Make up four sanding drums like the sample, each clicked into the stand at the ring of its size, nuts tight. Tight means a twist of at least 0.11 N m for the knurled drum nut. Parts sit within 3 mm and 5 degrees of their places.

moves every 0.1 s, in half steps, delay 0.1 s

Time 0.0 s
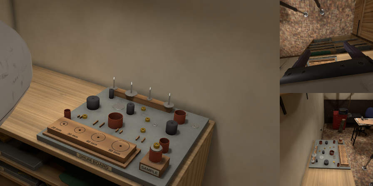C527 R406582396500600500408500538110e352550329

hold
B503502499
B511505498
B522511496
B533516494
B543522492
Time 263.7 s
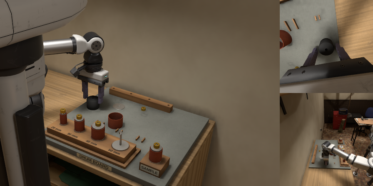C527 R463648520499600500412499547060e388589472

R502512499
R500506500
hold
hold
R500498500500500500485
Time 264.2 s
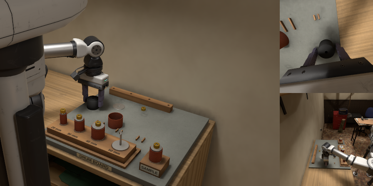C527 R463651520499600500412499547060e388590472

hold
R500500500
hold
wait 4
R500490500
R500476500
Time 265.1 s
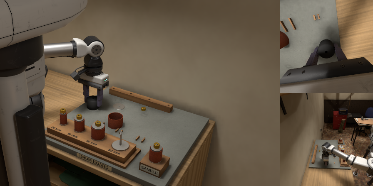C527 R463650520499600500412499547049e388590472

R501454497
R504440494
R507440482
R516450465
R524464444
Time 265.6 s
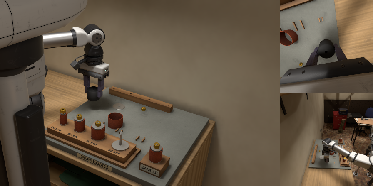C527 R465637516499600500412499547049e388583472

R531474428
R537480413
R542482404
R543484401e515498509
R544484399
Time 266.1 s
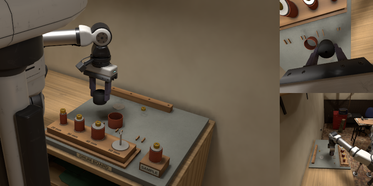C527 R474632497499600501412499547049e388580472

R545484401
R542482400
R543482401
R543484401
R542486404
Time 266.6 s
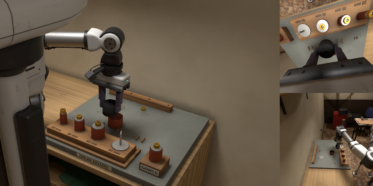C527 R486627469499600501412499547049e397576477

R541486407
R536492420
R527500436
R517508463
R508514483
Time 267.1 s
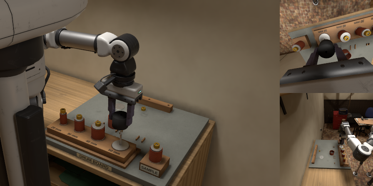C527 R494626451499600500412499547049e411573482

hold
R500504500
R500500500
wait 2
R500502500
R500504500
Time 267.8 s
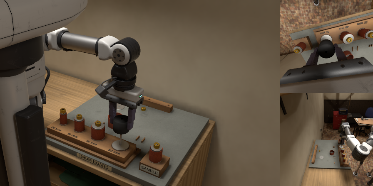C527 R495627451499600500412500547049e411574483

R500508500
R500510500
R500512500
R500512500
R500512500
